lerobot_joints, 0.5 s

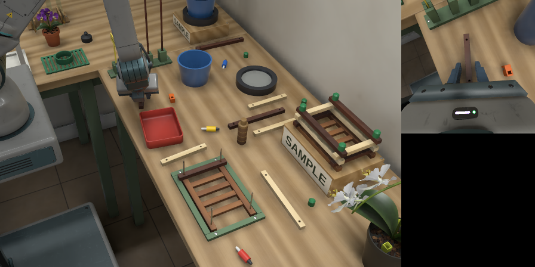R joints 10 38 -2 136 -88 -34 -171, 441 46 17, 22 51 -83, 93 -37 2, 33. Torso joints 539. Base. Camera 129 -933 828, 34 64 -69, 89 -46 1
{"j1.pos": 9.9, "j2.pos": 38.0, "j3.pos": -2.0, "j4.pos": 135.8, "j5.pos": -87.7, "j6.pos": -34.4, "j7.pos": -170.5, "grip.pos": 30, "t1.pos": 539.5, "forward.pos": 0.0, "left.pos": 0.0, "turn_left.pos": 0.0}

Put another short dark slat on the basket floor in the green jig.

{"j1.pos": 9.8, "j2.pos": 37.4, "j3.pos": -2.0, "j4.pos": 135.9, "j5.pos": -88.4, "j6.pos": -34.4, "j7.pos": -169.7, "grip.pos": 0, "t1.pos": 539.5, "forward.pos": -0.1, "left.pos": 0.0, "turn_left.pos": 0.0}
